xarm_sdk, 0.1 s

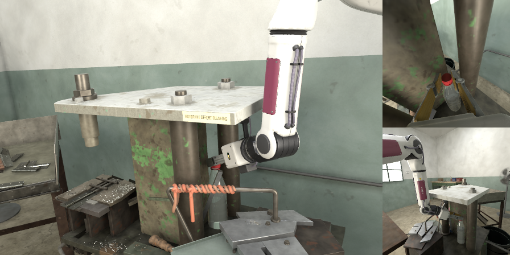R 480 -431 221, 23 -87 -43, -97 -26 0, 29. Camera 738 384 547, -22 -94 -25, -97 24 -7
arm.set_servo_cartesian([480.4, -431.1, 220.7, -179.8, -64.6, -75.4])
arm.set_gripper_position(173)

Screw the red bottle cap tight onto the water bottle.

arm.set_servo_cartesian([480.5, -431.0, 218.7, -180.2, -63.8, -75.9])
arm.set_gripper_position(2)
